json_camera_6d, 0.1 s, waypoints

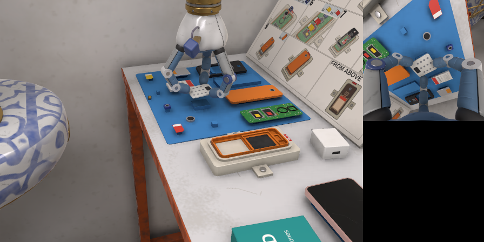R 36 -57 675, 0 86 52, -73 -36 59, 44, tips 0 -31 133, 25 14 132, -26 15 132. Camera 337, -1 -85 -52
{"arm": {"position": [0.036, -0.057, 0.675], "rotation": [-0.688, 0.375, -0.622, -0.726, -0.358, 0.587], "gripper": 0.044, "thumb": [0.000, -0.031, 0.133], "index": [0.025, 0.014, 0.132], "middle": [-0.026, 0.015, 0.132]}}

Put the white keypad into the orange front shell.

{"arm": {"position": [0.037, -0.057, 0.670], "rotation": [-0.688, 0.374, -0.622, -0.726, -0.352, 0.591], "gripper": 0.042, "thumb": [0.000, -0.030, 0.132], "index": [0.024, 0.014, 0.132], "middle": [-0.025, 0.014, 0.132]}}
